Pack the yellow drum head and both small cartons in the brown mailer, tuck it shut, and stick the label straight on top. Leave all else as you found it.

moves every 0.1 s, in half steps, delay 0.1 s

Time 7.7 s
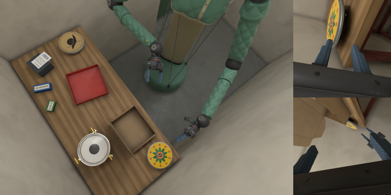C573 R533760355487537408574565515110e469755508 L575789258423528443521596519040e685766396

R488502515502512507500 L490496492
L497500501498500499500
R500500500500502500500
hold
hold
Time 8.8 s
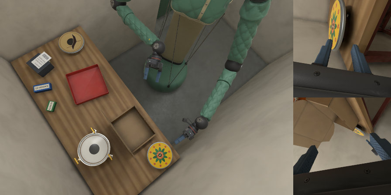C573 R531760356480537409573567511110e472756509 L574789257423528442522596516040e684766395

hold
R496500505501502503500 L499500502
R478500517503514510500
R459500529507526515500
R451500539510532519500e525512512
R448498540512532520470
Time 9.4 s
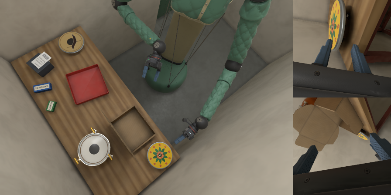C573 R525760360467538414569572505110e476758511 L574789258423528442522596516040e684766395

R447500544516532521500
R444500547518532520500
R442498551519530518500
R441498553521530517500e511504504
R443500553524528516500e506504500
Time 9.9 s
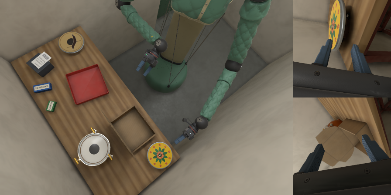C573 R511759372439541432556583500080e480759514 L574789258423528442522596516040e684766395

R443500553526528516500e504502500
R443500555527526514500e501500503
R439498558530526511500e497498503
R440500556531522510500e509502510
R439498558533522508500e538512523
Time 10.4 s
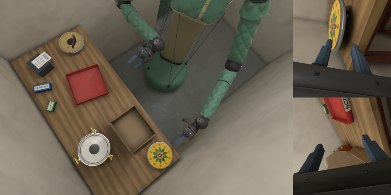C573 R496759385421546459546588509080e480759516 L574789258423528442522596516040e684766395

R440500561534520507500e563520532
R438498560535518505500e571520533
R435498559536516501500e570518531
R433498558537514499500e570518525
R428496560539510498500e578520521
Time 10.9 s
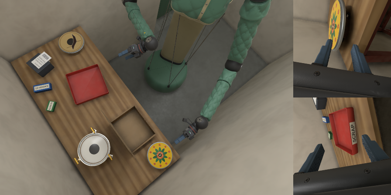C573 R479758400415552487546584530080e497763525 L574789258423528442522596516040e684765395

R423494561540508496500e586522516
R418490563538506495500e587522508
R414490563537504493500e582520499
R409486564536500490500e575518490
R408482561534496489500e566518478
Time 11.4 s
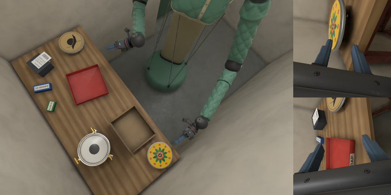C573 R458756416418557510553566553080e518768527 L574789258423528442522596516040e684766395

R406476560531494491500e560518467
R404472560530494490500e541516464
R405470558525492490500e491502484
R415472553520490493500e447490510
R435474541515492495500e442488518
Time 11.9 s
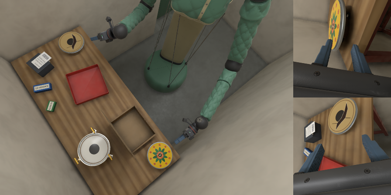C573 R434750430423561520554545571080e521770524 L574789257423528442522596516040e684766395

R457482529510494497500e459490512
R480490514
hold
hold
hold
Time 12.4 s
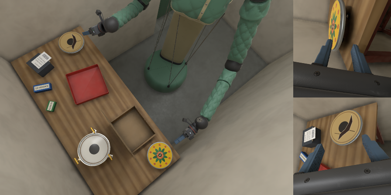C573 R426746435423561521552540576080e516769526 L574789258423528442522596516040e684766395

L492508493499500504500
L480514484495500507500
L465516474491500512500
L457512466491500514500
L457506466493500508500
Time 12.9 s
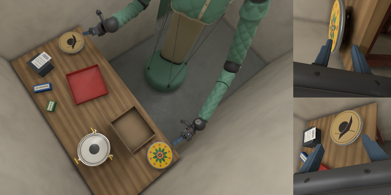C573 R426746435423561521552540576080e516769526 L568791253421521442516598512040e676766391

L462500470497500503500
L470500478
R501500503 L477500483
L486500492
hold
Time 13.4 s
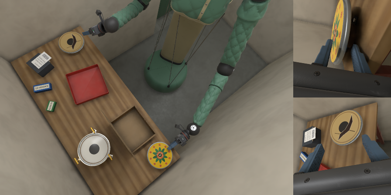C573 R426746435423561521552540576080e516769526 L560792247421517441514598510040e667766386

L502500501
L502500501500500500460
hold
hold
hold
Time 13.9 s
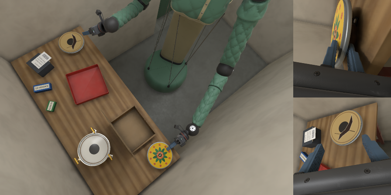C573 R426746435423561521552540575080e516769526 L559791246421517441514599510016e666766386

hold
hold
R489506489503496499500 L501488503
R476512474505492498490 L499470502
R456522453506486496500 L497448501505506493500
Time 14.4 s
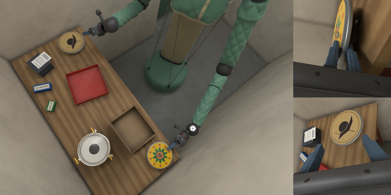C573 R424747434423561520551538577080e513769524 L559789247421516441513599510014e668766386

R441530435508480497500 L494430504507514488500
R434534427510476495500 L484412509508522484500
R432534425510474495500 L469408518510528480500
R429534423510474495500 L458410527508534479500
R429536422510474497500e436486460 L453428533505536481500
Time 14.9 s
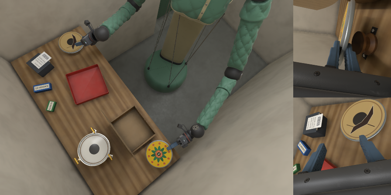C573 R408755416423562511537529588070e495766516 L554769249415530456528595513012e679756370

R431536422510474497500e438484459 L446448539505538482500
R433534423510474497500e437482459 L445458543505538482500
R431536422510474495500e435478456 L442466546504538484500
R429536422510474495500e435478452 L441474548504540484500
R429536422510474495500e438476450 L441482548502540484500
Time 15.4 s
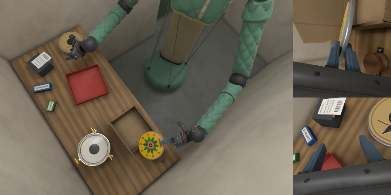C573 R389765395423564501517519597070e479761505 L540757259412545487545589504012e675746354

R433536423510474497500e441476447 L441488548501538485500
R433534423510474497500e444472444 L441490548501538485500
R432534420511474498500e444470438 L440492550501540485500
R431534422510474497500e445468436 L440494550499538485500
R434536421510474497500e448468433 L438496549499536487500
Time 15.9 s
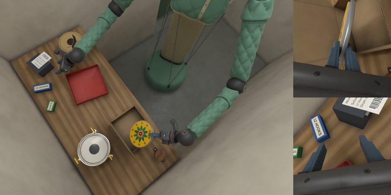C573 R371774375426567491495508600070e464754490 L524755271420557517556582487012e661738343

R434532426510476497500e454468429 L448496540497528490500
R438530427510476497500e458466426 L461494530498520495500
R455522444507480498500e469474441 L483498517499510497500
R470514461504486500500
R487506482
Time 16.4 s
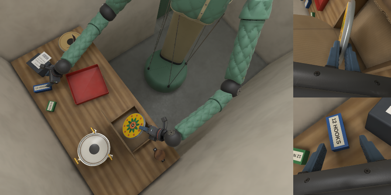C573 R355782357430569483477500597070e455747476 L513754279429563531558578475012e652734339

hold
hold
hold
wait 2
R504498500
L503498499
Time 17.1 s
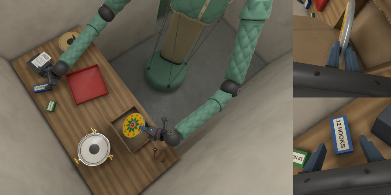C573 R354783356430570482475500597070e455746475 L513754279428563531558578475012e652734339

hold
hold
hold
R491508496 L497518503
R478522491500498500500 L490540503
R466540487 L480570503
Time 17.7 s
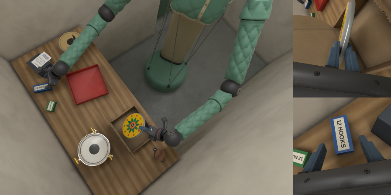C573 R352784355430570482475500597070e454746473 L513756279429563531558578475012e651735339

R458550486 L475586503500498500500
R464548488 L479578505
R473538492 L487556506
R482532495 L492538503
R486524497500500500478 L495528502500500500510
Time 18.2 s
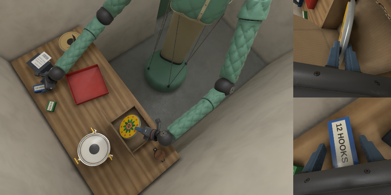C573 R343796352431570482474500597070e453743465 L507774280428563530558578476012e644739344

R493516497 L500518500499500497507
L507512498497500492519
L510510497494500487500
R503496503499500502497 L514510497492500482521
L514514497491500479500
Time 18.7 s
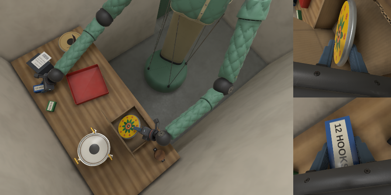C573 R341799351431570482474500597050e453742463 L507779279432568529562574474041e643738342

R502498501 L512516496491500479514
L509520499490500477500
L507522498490500477515
L504524500490500477500
L504528501490500475515
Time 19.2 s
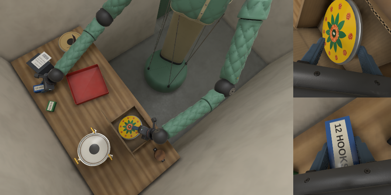C573 R341799351430569482474500597049e453742463 L509784278448582522576557468074e641733338

L501528503490500475500
L501530503490500477505
L499532502489500479500
L502530501491500479500e468482490
L504530501494500483500
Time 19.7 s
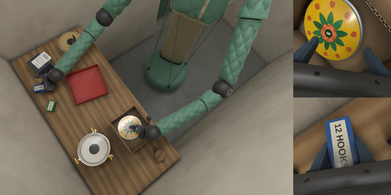C573 R341799351430569482474500597049e453742463 L509792278466593514586537464094e635730336

L506524500495500485500
L509516499
L512506496497500497500
L512502496
L511498498
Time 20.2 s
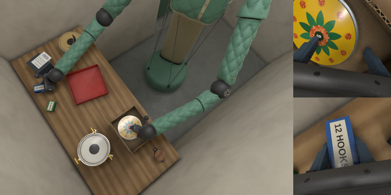C573 R341799351430569482474500597049e453742463 L511796278475596511589527462094e633729335

L511486498
L511472498
L514450497
L517436494
L517442494
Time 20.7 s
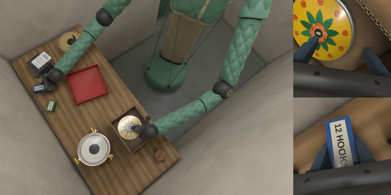C573 R341799351430569482474500597049e453742463 L513789277475596510589527462094e638727333

L512458496
L508480501
L504492500
hold
hold
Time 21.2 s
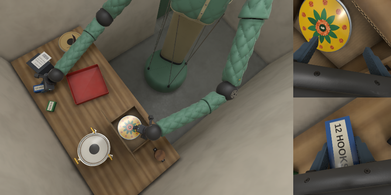C573 R341799351430569482474500597049e453742463 L515781276475596510589527462094e640725331

R502482501500500500495 L504488501501498503500
R506466500 L504474500503494503500e503492493
R527458496e507506503 L505468493509484510500e506494496
R554464487500498500500e518516505 L503468486514476514500e506504502
R582466476e525522507 L503470482519472518500
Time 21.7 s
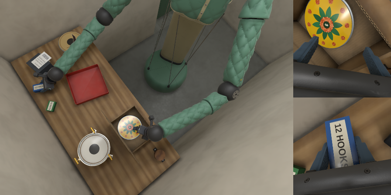C573 R346792350431570481474500597049e454744465 L516776274468594513590535474094e642725331

R597466471500498500500e528524506 L503470480521472519500
R606468470500498500500e533526502 L503472480521470517500
R608472471e535526498 L503474480521470517495
R608474471500498500500e536526495 L502476479520472514500
R607474472e535524492 L503478480523472513500
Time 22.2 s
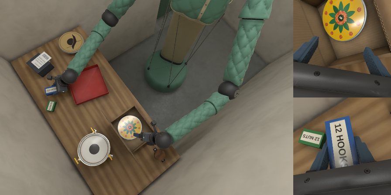C573 R373785342431570480472500596049e462751468 L516768269450585519587550505089e644728333

R612474470501498498500e538524489 L503478480524470511495
R609476473e537522486 L505480481524470511500
R611478472500498500500e539522483 L503478480524470509495
R609478473500498500500e539520483 L503480480522470509500
R609478473500498500500e540520479 L503482480523470507495
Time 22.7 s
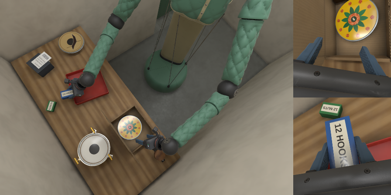C573 R401778335432570479471500596049e472757467 L516763263437575522576552539079e644731336

R611480474500498500500e541518477 L505484481523468507500
R613482473501496498500e543518476 L505484481524468505495
R611482474500496500500e543516476 L505484481524468505500
R610486476500496500500e543516476 L503482480522468504495
R613488475500494500500e544516474 L503484480522468504500
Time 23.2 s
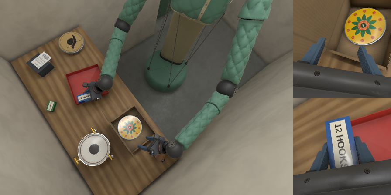C573 R430774328433571477468500595049e484762462 L517759257428568517558543569064e644733338

R609488473500494500500 L503484480522470504495
R612488470500492500500 L504486478523468502500
R608490469500492500500 L504484478523468502497
R610492465500490500500e544510468 L505484476523466502500
R608494458500486500500e547508462 L506482474522466504500
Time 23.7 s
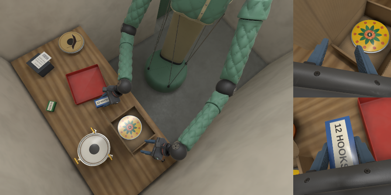C573 R459771319435571473461500592049e494765456 L518755251423563509533527590056e644735339

R605496450500484500500 L506482472520468503500
R596496440500484500500 L508482469521468502500
R591494430497484501500 L507480464523466502500
R581494422497484501500 L508476462520468503500
R577496416497484501500e536484428 L509474460519470505500
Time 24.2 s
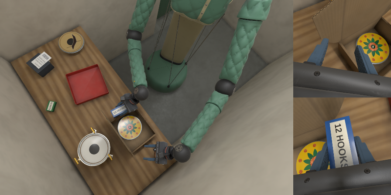C573 R484770302439570463448500586049e503765443 L519750242420560498504509600056e643735339

R575496411498486499500e541480421 L509476465516476504500
R570498413500490500500e539476421 L506484474510484502500
R566502412500492500500e537472420 L503490486504492501500
R560504416498494499500e538470423
R549506433498494499500 L501500503500500500500
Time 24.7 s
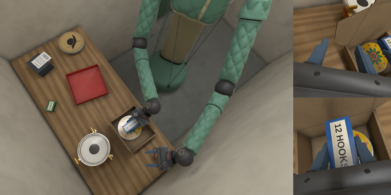C573 R502771278442570458441500581049e514758423 L521746235419559493491500600056e642733338

R532504456
R514504480
hold
hold
hold
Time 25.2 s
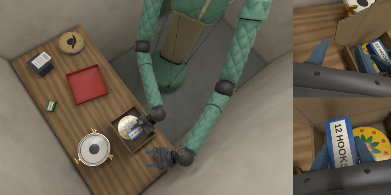C573 R506772272443570457440500580049e516756418 L521746236419559493491500600056e642733338

R500498504
L499500504
L496498505
hold
hold
hold
